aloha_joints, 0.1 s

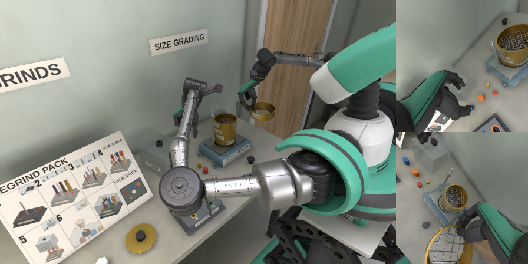R joints 111 39 -82 108 88 -92 51, 455 -67 256, -28 -12 -95, 91 28 -31, 0, tips 15 40 124, 23 53 125, 6 55 125, -10 43 56, -22 42 51. L joints 89 61 -60 112 75 -92 37, 501 232 242, -16 7 -98, -97 15 17, 48, tips 15 -16 124, 23 -78 125, 6 -78 125, -10 -40 66, -21 -39 60. Torso joints 224. Base. Camera -70 622 712, 66 -49 -56, -63 -78 -5
[1.556, 1.062, -1.047, 1.952, 1.301, -1.613, 0.641, 0.50, 0.015, -0.016, 0.124, 0.023, -0.078, 0.125, 0.006, -0.078, 0.125, -0.010, -0.040, 0.066, -0.021, -0.039, 0.060, 1.936, 0.677, -1.425, 1.888, 1.539, -1.603, 0.896, 0.00, 0.015, 0.040, 0.124, 0.023, 0.053, 0.125, 0.006, 0.055, 0.125, -0.010, 0.043, 0.056, -0.022, 0.042, 0.051, 0.224, 0.000, 0.000, 0.000]

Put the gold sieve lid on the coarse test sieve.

[1.460, 1.254, -1.035, 2.042, 1.298, -1.493, 0.633, 0.50, 0.015, -0.015, 0.124, 0.023, -0.078, 0.125, 0.006, -0.078, 0.125, -0.010, -0.040, 0.065, -0.021, -0.039, 0.060, 1.921, 0.515, -1.444, 1.761, 1.503, -1.586, 0.930, 0.00, 0.017, 0.056, 0.118, 0.021, 0.045, 0.122, 0.005, 0.047, 0.122, -0.010, 0.043, 0.056, -0.021, 0.042, 0.051, 0.227, 0.000, 0.000, 0.000]
